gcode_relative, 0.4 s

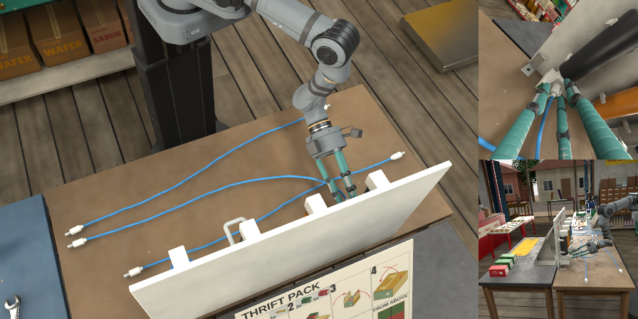R 703 126 90, 92 -16 -36, 36 -6 93, 35. Base. Camera 987 -415 1201, -42 28 -86, 53 85 1

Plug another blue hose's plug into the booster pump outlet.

G91 G1 X-25.1 Y7.3 Z27.7 A0.0 B0.3 C5.0 S50.5
